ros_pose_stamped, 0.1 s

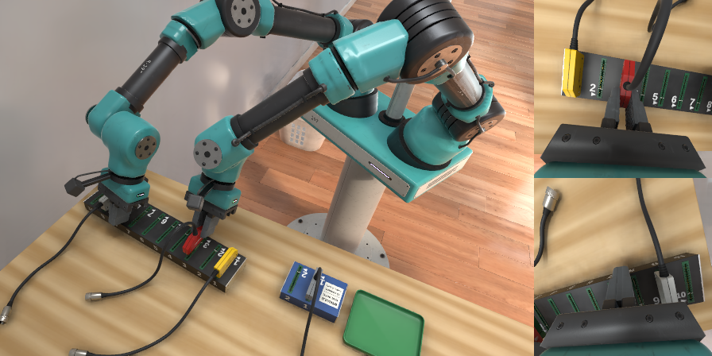R 844 -47 47, 35 10 -93, 27 -96 0, 0. L 715 89 70, 43 19 -88, 40 -92 0, 13. Camera 939 511 693, -48 -53 -70, -80 59 10
right_pose: {position: {x: 0.8439, y: -0.0475, z: 0.0470}, orientation: {x: -0.973, y: -0.134, z: -0.184, w: 0.025}}
right_gripper: {position: 0.0000}
left_pose: {position: {x: 0.7153, y: 0.0887, z: 0.0697}, orientation: {x: -0.950, y: -0.196, z: -0.238, w: 0.052}}
left_gripper: {position: 0.0129}

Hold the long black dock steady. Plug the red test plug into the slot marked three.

right_pose: {position: {x: 0.8441, y: -0.0473, z: 0.0401}, orientation: {x: -0.973, y: -0.135, z: -0.184, w: 0.025}}
left_pose: {position: {x: 0.7164, y: 0.0895, z: 0.0667}, orientation: {x: -0.950, y: -0.196, z: -0.238, w: 0.052}}
left_gripper: {position: 0.0000}
